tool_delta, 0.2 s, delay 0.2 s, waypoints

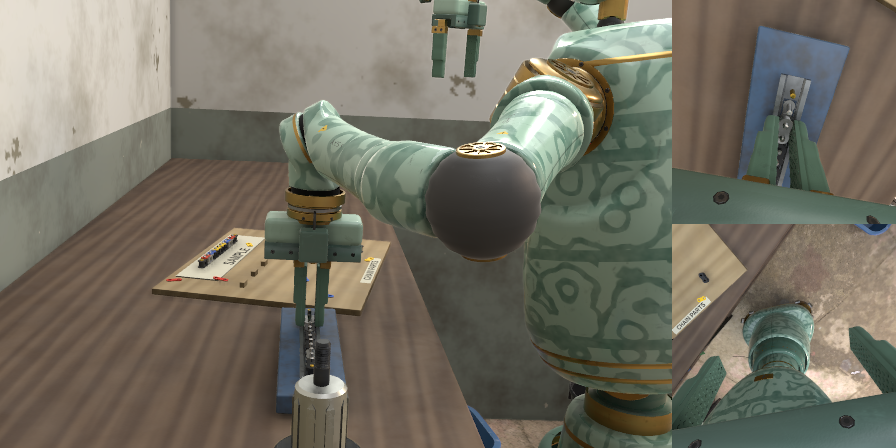R 212 33 1343, 0 100 0, 59 0 81, 110. L -17 314 841, 0 100 0, 100 0 3, 11. Camera 1205, 1 23 97, 100 -5 0

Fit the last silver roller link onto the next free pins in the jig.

R500500500500500501500 L500500500499500500509
